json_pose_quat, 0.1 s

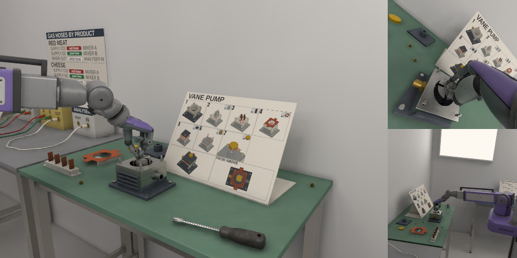R 690 -123 930, 6 -3 -100, 100 0 6, 0, tips 17 39 122, 25 62 123, 5 45 117, -8 29 64, -17 31 57. Base. Camera 193 -888 1235, 67 70 -25, 72 -69 -1
{"arm": {"position": [0.690, -0.123, 0.930], "rotation": [0.034, 0.706, 0.708, 0.010], "gripper": 0.000, "thumb": [0.017, 0.039, 0.122], "index": [0.025, 0.062, 0.123], "middle": [0.005, 0.045, 0.117], "ring": [-0.008, 0.029, 0.064], "little": [-0.017, 0.031, 0.057]}, "base": [0.000, 0.000, 0.000]}

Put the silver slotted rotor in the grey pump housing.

{"arm": {"position": [0.692, -0.125, 0.923], "rotation": [0.035, 0.706, 0.707, 0.011], "thumb": [0.019, 0.063, 0.110], "index": [0.021, 0.044, 0.117], "middle": [0.005, 0.044, 0.117], "ring": [-0.008, 0.029, 0.063]}}
